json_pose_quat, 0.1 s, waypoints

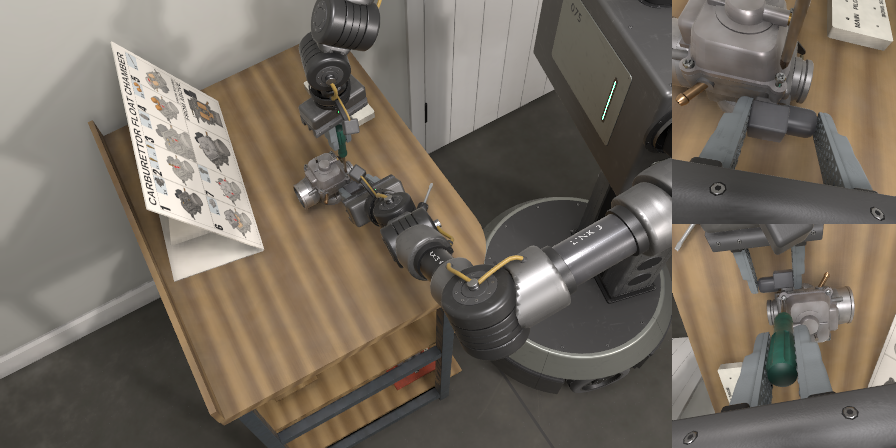R 537 -101 985, 0 0 -100, 93 36 0, 18. L 523 -86 834, 20 -79 -58, -97 -24 0, 50. Base. Camera 623 654 1989, -3 -50 -86, -96 26 -12
{"right": {"position": [0.537, -0.101, 0.985], "rotation": [0.001, 0.566, 0.824, 0.000], "gripper": 0.018}, "left": {"position": [0.523, -0.086, 0.834], "rotation": [0.284, 0.699, -0.547, 0.362], "gripper": 0.050}, "base": [0.000, 0.000, 0.000]}

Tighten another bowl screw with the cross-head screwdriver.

{"right": {"position": [0.537, -0.101, 0.981], "rotation": [0.002, 0.566, 0.825, 0.001], "gripper": 0.008}, "left": {"position": [0.524, -0.086, 0.834], "rotation": [0.288, 0.695, -0.549, 0.364], "gripper": 0.041}}
